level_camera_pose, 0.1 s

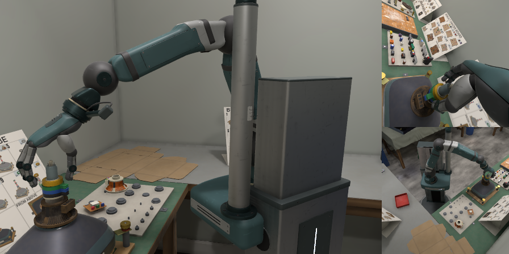R -296 237 603, -2 100 -1, -89 -2 -45, 53, tips 15 13 124, 24 81 126, 6 80 125. Base. Camera 473, 0 21 98, 100 0 0
R426559401498600499411498455053t500500500i500500500m500500500 B500500500

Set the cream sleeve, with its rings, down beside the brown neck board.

R426559401498600499411498455046t500505500i500495500m500495500
